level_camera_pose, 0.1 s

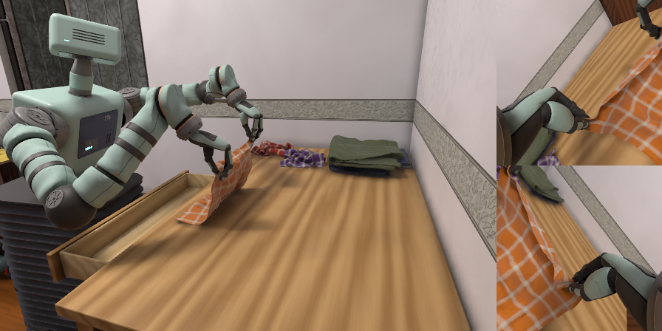R -77 251 703, 5 100 -1, 99 -5 -11, 0, tips 14 35 104, 18 46 106, 5 43 105. L 4 219 923, 4 100 -3, -86 5 51, 0, tips 12 -36 105, 18 -41 105, 3 -37 105. Base. Camera 1160, -1 31 95, 100 4 0
R481563426505600499599495489000t500500500i500500500m500500500 L501555481504600497414505551000t500500500i500500500m500500500 B500500500

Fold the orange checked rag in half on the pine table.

R484566424504600500599496489000t503529484i497478488m499491495 L504558480503600498414504551000t505468482i497521488m501511493
